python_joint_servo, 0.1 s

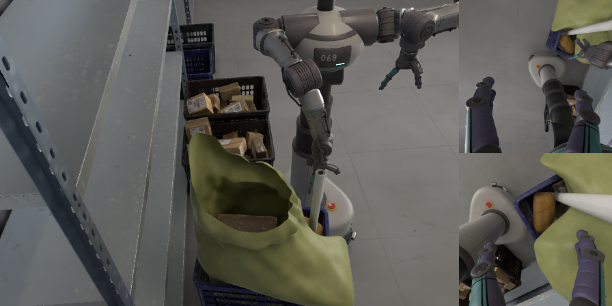R joints 94 -15 15 84 -57 -17 104, 294 -49 710, 0 0 -100, 85 -53 0, 83, tips 0 -50 96, 8 49 97, -8 49 97. L joints 129 48 76 117 120 92 -23, 272 150 1057, 0 0 -100, 0 -100 0, 83, tips 0 50 96, 8 -49 97, -8 -49 97. Torso joints 319. Camera 1161 -319 1718, -72 -1 -70, 5 100 -6
right.servo_j([1.633, -0.269, 0.258, 1.472, -0.992, -0.291, 1.818])
right.gripper.move(0.083)
right.move_thumb(0.000, -0.050, 0.096)
right.move_index(0.008, 0.049, 0.097)
right.move_middle(-0.008, 0.049, 0.097)
left.servo_j([2.246, 0.831, 1.325, 2.046, 2.086, 1.607, -0.404])
left.gripper.move(0.083)
left.move_thumb(0.000, 0.050, 0.096)
left.move_index(0.008, -0.049, 0.097)
left.move_middle(-0.008, -0.049, 0.097)
torso.move(0.319)

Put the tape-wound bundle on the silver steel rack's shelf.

right.servo_j([1.651, -0.268, 0.263, 1.489, -0.987, -0.291, 1.817])
left.servo_j([2.251, 0.831, 1.335, 2.039, 2.096, 1.620, -0.405])
torso.move(0.295)
